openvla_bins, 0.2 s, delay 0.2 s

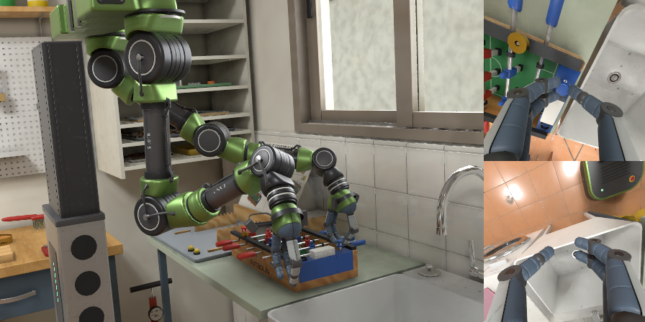R 98 237 1124, 7 99 13, -23 -11 97, 31, tips 0 -24 145, 12 24 146, -12 24 146. L 293 233 1602, 0 98 18, 67 13 -73, 9, tips 0 13 144, 12 -14 146, -12 -13 146. Base. Camera 589, -7 -99 -13

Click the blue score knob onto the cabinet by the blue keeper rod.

128 128 128 128 128 128 64 128 128 128 128 128 128 128 128 128 128 131 128 128 128 128 0 128 128 128 128 128 128 128 128 128 128 128 128
